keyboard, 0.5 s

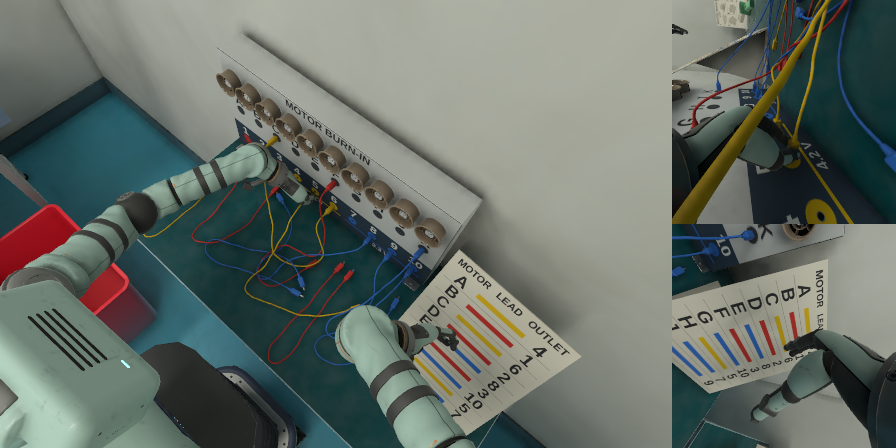R 198 790 131, 36 82 -45, 79 0 62, 81, tips 13 -10 103, 18 89 104, 3 90 105. L -34 1008 598, 43 81 40, -68 0 74, 1, tips 16 -30 104, 14 -49 106, 6 -38 53. Base. Camera 1075, 3 89 45, 100 -4 0

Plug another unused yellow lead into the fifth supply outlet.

L> d1 r1 w3 x1 thumb 0 -1 -1 index 0 1 -1
